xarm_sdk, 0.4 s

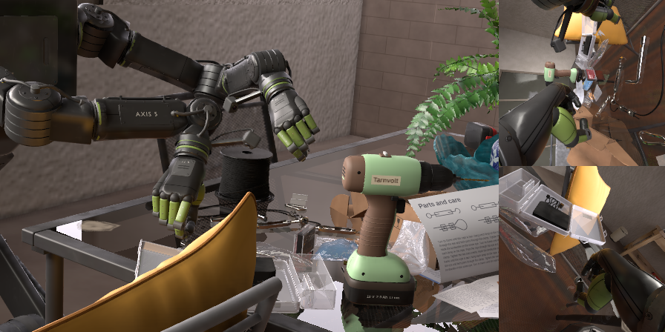R 549 -23 9, 3 -4 -100, 38 -92 5, 5, tips 18 33 107, 18 61 108, 6 43 74, -10 40 66, -21 39 59. L 610 250 119, 56 24 -80, -47 88 -6, 13, tips 17 -27 106, 17 -67 107, 7 -43 74, -10 -40 66, -21 -40 59. Camera 1435 -1062 481, -57 78 -24, 80 60 7
right.set_servo_cartesian([549.0, -23.5, 9.5, 177.2, -1.0, 22.7])
right.set_gripper_position(41)
right.move_thumb(17.5, 32.6, 106.7)
right.move_index(17.9, 61.1, 107.8)
right.move_middle(6.4, 43.3, 73.8)
right.move_ring(-9.7, 40.0, 66.0)
right.move_little(-21.3, 39.2, 59.2)
left.set_servo_cartesian([610.1, 250.4, 118.7, -175.8, 37.0, -149.6])
left.set_gripper_position(116)
left.move_thumb(17.1, -27.2, 106.2)
left.move_index(17.2, -67.3, 107.4)
left.move_middle(6.5, -43.3, 73.9)
left.move_ring(-10.1, -39.9, 66.0)
left.move_little(-21.3, -39.6, 59.0)

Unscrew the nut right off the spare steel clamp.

right.set_servo_cartesian([548.0, -23.8, 5.4, 177.3, -0.6, 21.7])
right.move_thumb(17.6, 32.6, 106.7)
right.move_index(17.8, 60.0, 107.7)
right.move_middle(6.3, 43.5, 74.1)
right.move_little(-21.1, 39.2, 59.3)
left.set_servo_cartesian([609.9, 249.4, 118.8, -175.8, 37.0, -149.7])
left.set_gripper_position(120)
left.move_thumb(17.1, -26.6, 106.1)
left.move_index(17.3, -67.9, 107.6)
left.move_middle(6.6, -43.6, 73.3)
left.move_ring(-10.2, -40.6, 65.4)
left.move_little(-21.7, -39.6, 58.3)
